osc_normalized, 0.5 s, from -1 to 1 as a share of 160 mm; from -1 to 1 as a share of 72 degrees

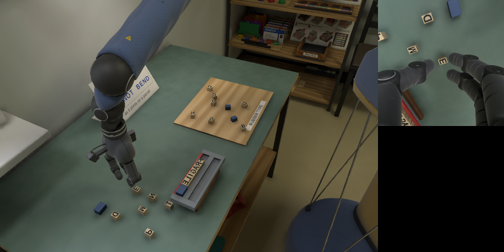R 913 1 105, 1 -2 -100, 51 -86 2, 21, tips 0 -22 176, 15 21 178, -15 21 178. Camera 783 595 797, -7 -75 -66, -99 14 -4

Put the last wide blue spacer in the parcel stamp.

[0.449, 0.106, -0.250, -0.001, -0.007, -0.019, 0.73, 0.000, 0.000, 0.000, 0.000, 0.000, 0.000, 0.000, 0.000, 0.000]
